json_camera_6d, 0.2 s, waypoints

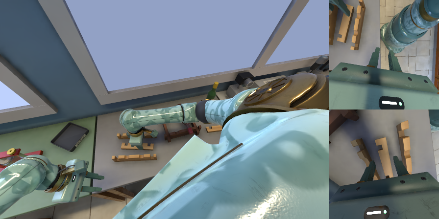R -116 167 660, 5 61 79, -3 79 -61, 51. L -238 267 465, 48 52 71, 4 79 -61, 26. Base. Head -45 52. Camera 688, 0 -61 -79
{"right": {"position": [-0.116, 0.167, 0.660], "rotation": [0.999, -0.004, -0.054, -0.030, 0.790, -0.613], "gripper": 0.051}, "left": {"position": [-0.238, 0.267, 0.465], "rotation": [0.879, -0.317, -0.356, 0.042, 0.795, -0.606], "gripper": 0.026}, "base": [0.000, 0.000, 0.000], "head": [-0.784, 0.908]}

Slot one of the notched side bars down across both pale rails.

{"right": {"position": [-0.115, 0.178, 0.674], "rotation": [0.999, -0.004, -0.054, -0.030, 0.790, -0.613], "gripper": 0.051}, "left": {"position": [-0.238, 0.267, 0.466], "rotation": [0.879, -0.317, -0.356, 0.042, 0.794, -0.606], "gripper": 0.026}, "base": [0.000, 0.000, 0.001], "head": [-0.783, 0.908]}
